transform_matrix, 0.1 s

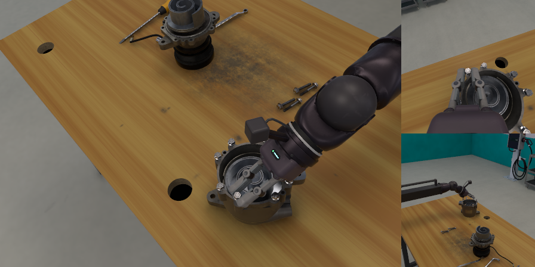R 136 1193 132, 22 80 -56, 96 -29 -4, 11. Camera -48 1348 628, 51 -30 -81, -65 -75 -13
matrix: 0.196 0.955 0.222 0.136 0.529 -0.294 0.797 1.193 0.826 -0.039 -0.562 0.132; gripper: 0.011

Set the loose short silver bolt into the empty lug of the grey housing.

matrix: 0.256 0.916 0.310 0.135 0.510 -0.400 0.761 1.193 0.821 -0.037 -0.570 0.130; gripper: 0.000
